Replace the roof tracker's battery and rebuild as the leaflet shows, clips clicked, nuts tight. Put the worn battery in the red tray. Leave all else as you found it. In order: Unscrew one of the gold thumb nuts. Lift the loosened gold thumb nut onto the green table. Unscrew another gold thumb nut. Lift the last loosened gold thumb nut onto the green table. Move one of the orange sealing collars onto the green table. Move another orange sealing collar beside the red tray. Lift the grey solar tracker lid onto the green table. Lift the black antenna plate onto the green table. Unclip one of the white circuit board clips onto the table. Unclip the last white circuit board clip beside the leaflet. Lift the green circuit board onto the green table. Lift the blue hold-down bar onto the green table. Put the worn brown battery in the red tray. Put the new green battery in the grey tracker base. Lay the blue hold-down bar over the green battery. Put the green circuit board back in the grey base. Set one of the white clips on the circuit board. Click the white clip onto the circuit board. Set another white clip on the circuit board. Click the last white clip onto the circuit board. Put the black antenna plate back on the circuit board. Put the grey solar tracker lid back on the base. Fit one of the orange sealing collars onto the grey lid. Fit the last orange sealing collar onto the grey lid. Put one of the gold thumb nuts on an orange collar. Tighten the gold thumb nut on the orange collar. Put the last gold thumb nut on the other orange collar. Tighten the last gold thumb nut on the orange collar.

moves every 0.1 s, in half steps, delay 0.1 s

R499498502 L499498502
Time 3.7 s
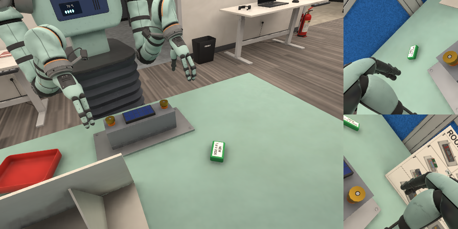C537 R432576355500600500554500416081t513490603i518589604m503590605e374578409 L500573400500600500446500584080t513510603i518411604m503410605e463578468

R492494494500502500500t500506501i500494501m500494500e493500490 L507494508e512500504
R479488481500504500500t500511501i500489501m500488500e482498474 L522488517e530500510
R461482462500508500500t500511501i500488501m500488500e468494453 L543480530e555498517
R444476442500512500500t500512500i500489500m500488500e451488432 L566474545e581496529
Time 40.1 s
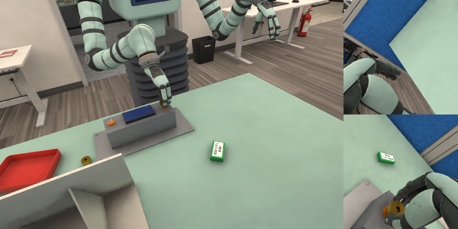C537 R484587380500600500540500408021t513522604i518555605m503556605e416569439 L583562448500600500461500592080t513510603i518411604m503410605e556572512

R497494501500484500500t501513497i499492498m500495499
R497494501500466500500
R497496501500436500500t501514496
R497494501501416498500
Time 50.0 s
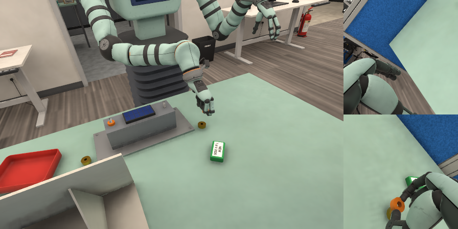C537 R518603379499600501540501408009t515524590i515554592m505538554e438556428 L583562447500600500461500592080t513510603i518411604m503410605e556572513

R518546500
R504534500
R496520503
R496506503i501495498
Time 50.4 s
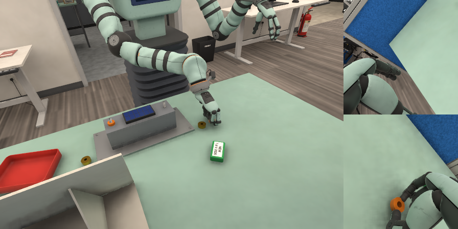C537 R522613379500600500540500408009t514524590i515554591m505538553e446554430 L583562448500600500461500592080t513510603i518411604m503410605e556572513

R497500501t500503499i500497499
Rm500500501
Rm500500502
Rt501503499
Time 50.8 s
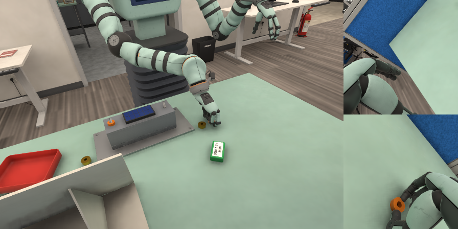C537 R522613379500600500540500408009t514524590i515553591m505538554e446554430 L583562448500600500461500592080t513510603i518411604m503410605e556572513

Rt500502499i500498499
Rt500501500i500499500m500500499
Rt500499500i500501500
hold
Rt500498500i500502500
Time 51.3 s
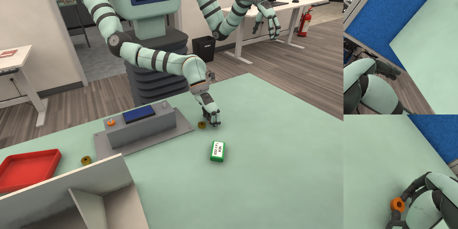C537 R522613379500600500540500408010t514524591i515554591m505538554e446554430 L583562448500600500461500592080t513510603i518411604m503410605e556572513

Rt499497500i499503500
Rt499493501i499507500m500500501
Rt499492500i499509500m500499504
Rt499493500i499508501m500500505
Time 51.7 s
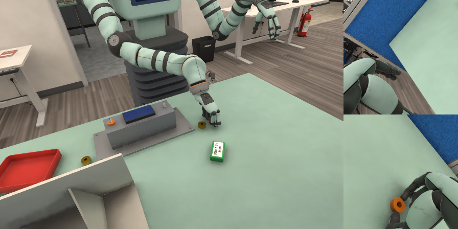C537 R522613379500600500540500408017t514519591i514559591m505538554e446554430 L583562448500600500461500592080t513510603i518411604m503410605e556572513

Ri499505501m500500505
R497494501t500499500i499503501m500500505
R497480501i500501500
R497460501t501504499i501496499m500500501
